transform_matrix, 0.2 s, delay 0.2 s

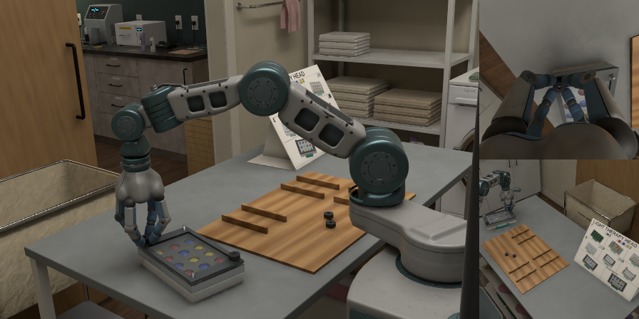R 647 202 73, 0 0 -100, -93 -36 0, 21, tips 0 -20 158, 20 0 158, 0 20 159, -20 0 158. Base. Camera -276 959 634, 61 -73 -32, -78 -63 -5
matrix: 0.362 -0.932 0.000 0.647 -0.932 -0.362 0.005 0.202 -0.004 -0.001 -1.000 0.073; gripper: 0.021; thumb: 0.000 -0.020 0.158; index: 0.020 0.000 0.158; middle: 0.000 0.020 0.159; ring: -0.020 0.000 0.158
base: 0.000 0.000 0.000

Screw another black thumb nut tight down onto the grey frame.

matrix: -0.070 -0.998 0.001 0.647 -0.998 0.070 0.004 0.202 -0.004 -0.001 -1.000 0.072; gripper: 0.003; thumb: 0.000 -0.007 0.152; index: 0.006 0.000 0.149; middle: 0.000 0.003 0.149; ring: -0.004 0.000 0.150
